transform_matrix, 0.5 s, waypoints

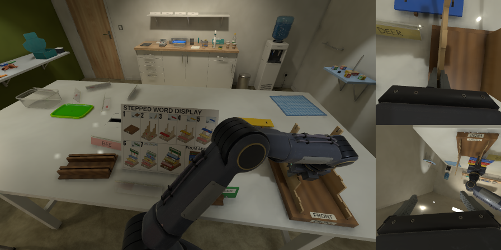R 254 -372 333, 98 13 -16, -17 92 -34, 110. L 562 -64 81, 26 15 -95, 51 -86 0, 6. Base. Head 37 39. Camera 40 50 616, 61 47 -64, 61 -79 0
right matrix: -0.104 -0.175 0.979 0.254 -0.359 0.925 0.127 -0.372 -0.927 -0.339 -0.159 0.333; gripper: 0.110
left matrix: 0.821 0.509 0.259 0.562 0.486 -0.860 0.152 -0.064 0.300 0.001 -0.954 0.081; gripper: 0.006
base: 0.000 0.000 0.000
head: 0.654 0.689

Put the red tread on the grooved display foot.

right matrix: -0.102 -0.174 0.979 0.254 -0.360 0.924 0.127 -0.371 -0.927 -0.340 -0.157 0.333
left matrix: 0.821 0.509 0.258 0.562 0.486 -0.860 0.152 -0.064 0.300 0.001 -0.954 0.081; gripper: 0.034
